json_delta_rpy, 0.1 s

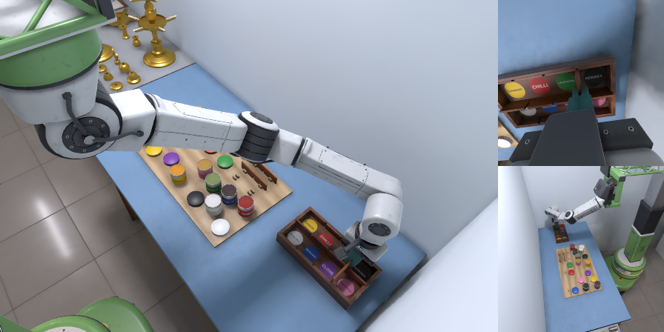R 753 -366 74, -1 1 -100, 3 -100 -1, 4. Base. Camera 279 -462 935, 42 47 -78, 77 -64 3

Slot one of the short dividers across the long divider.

{"arm": {"position": {"x": 0.1, "y": 0.7, "z": -0.2}, "rotation": {"roll": -0.2, "pitch": 0.0, "yaw": -0.3}, "grip": 0.00}}
